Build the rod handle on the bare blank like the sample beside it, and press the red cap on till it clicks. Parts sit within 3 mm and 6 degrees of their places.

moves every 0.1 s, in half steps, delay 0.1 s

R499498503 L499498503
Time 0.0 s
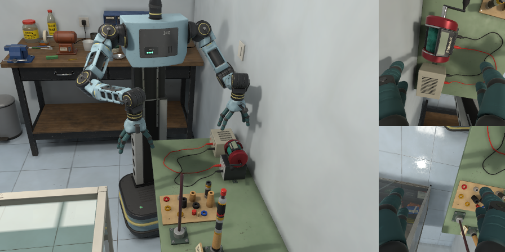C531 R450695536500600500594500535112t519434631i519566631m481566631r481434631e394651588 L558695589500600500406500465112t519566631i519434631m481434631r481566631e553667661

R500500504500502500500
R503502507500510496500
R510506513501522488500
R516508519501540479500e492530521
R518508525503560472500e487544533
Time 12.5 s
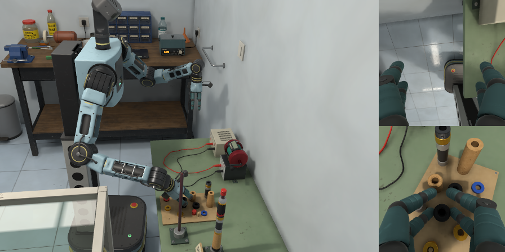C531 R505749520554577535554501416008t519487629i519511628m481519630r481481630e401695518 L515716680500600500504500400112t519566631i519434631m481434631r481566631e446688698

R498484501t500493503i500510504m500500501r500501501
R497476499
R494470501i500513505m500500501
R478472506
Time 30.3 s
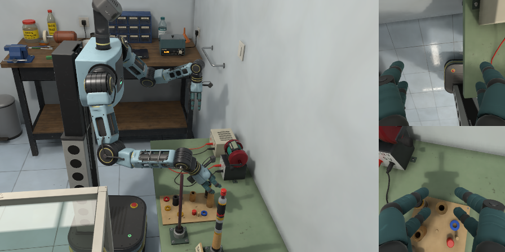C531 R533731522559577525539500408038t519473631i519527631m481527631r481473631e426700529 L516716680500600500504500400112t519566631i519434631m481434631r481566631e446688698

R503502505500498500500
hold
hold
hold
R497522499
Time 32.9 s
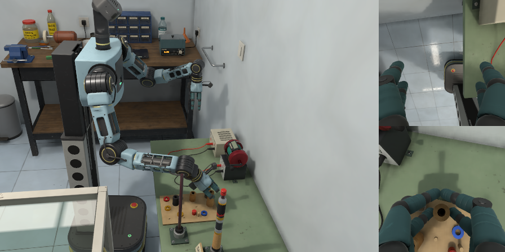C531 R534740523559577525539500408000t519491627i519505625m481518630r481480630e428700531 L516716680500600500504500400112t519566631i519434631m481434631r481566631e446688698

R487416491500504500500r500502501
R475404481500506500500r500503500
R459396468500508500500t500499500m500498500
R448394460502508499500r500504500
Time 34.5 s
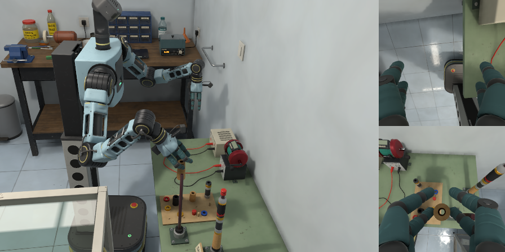C531 R497676491563576513520500402021t519482631i519518631m481519631r481480631e411686505 L515716680500600500504500400112t519566631i519434631m481434631r481566631e446688698

R441418439500508500500m500494498e459430444
R452428445r500507498e465436454
R469446453498504501500m500493498e479448465
R482460462498504501500
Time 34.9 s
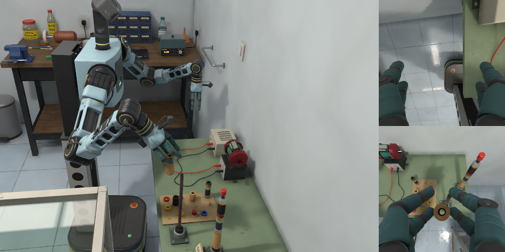C531 R489664482564576511517501401021t519482631i519518631m481520631r481480631e406678499 L515716680500600500504500400112t519566631i519434631m481434631r481566631e446688698

R493478477
hold
Rr500508498
Rm500492498
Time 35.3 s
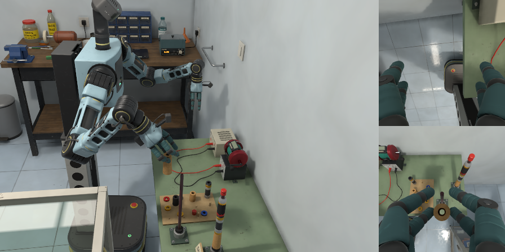C531 R488661478563577510515500401021t519482631i519518631m481520631r481480631e405673496 L516716680500600500504500400112t519566631i519434631m481434631r481566631e446688698

R496498502
hold
Rr500508498
Rr500509498
R497498504
Rm500491497
hold
Rr500509498
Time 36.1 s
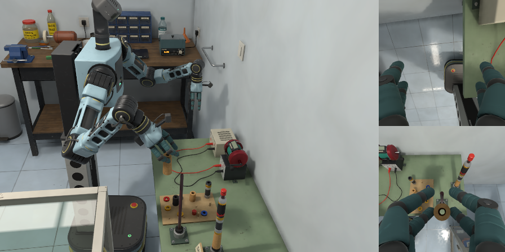C531 R488661478563577510515500401021t519482631i519518631m481520631r481481631e405673496 L515716680500600500504500400112t519566631i519434631m481434631r481566631e446688698

hold
hold
R519498507m500490497r500510497
R538500511
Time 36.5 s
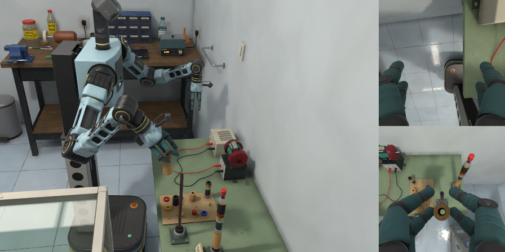C531 R488661478563577510515500401021t519482631i519518631m481519631r481481632e405673496 L515716680500600500504500400112t519566631i519434631m481434631r481566631e446688698

R554502512
R556504511
R549506510
R537508509r500510496
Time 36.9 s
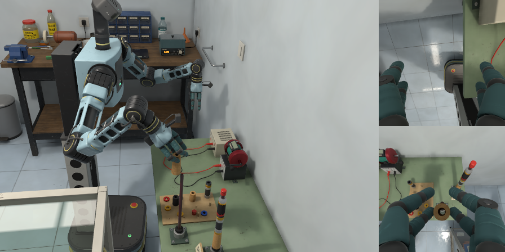C531 R497661479563577510515500401021t519482631i519518631m481519631r481481632e408670494 L516716680500600500504500400112t519566631i519434631m481434631r481566631e446688698

R520514506r500511496
R509522505m500489497
R499540503500500496500
R496558502501500493500
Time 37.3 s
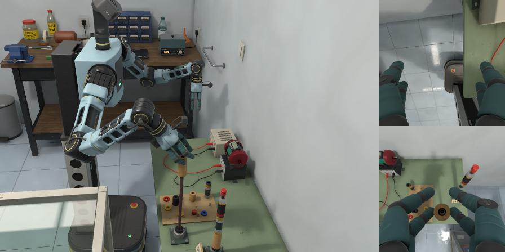C531 R501664480563577510515500401021t519482631i519518631m481520631r481481631e409669493 L515716680500600500504500400112t519566631i519434631m481434631r481566631e446688698

R494582501502500486500e464558541
R495600503503500483500r500511496e455568554
R492612502503500479500m500488496e454572566
R492618502503500479500e456568571
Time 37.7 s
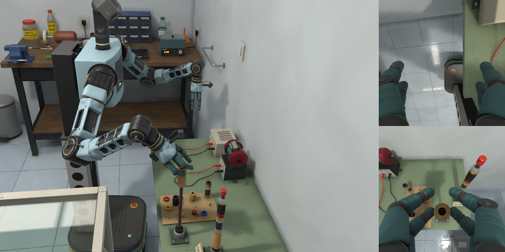C531 R501678480569572511515500401021t519482631i519518631m481520631r481481631e404678499 L515716680500600500504500400112t519566631i519434631m481434631r481566631e446688698

R492618502503500479500
R492618502503500479500
R492618502502500481500r500511496
R495616503501500484500m500487496
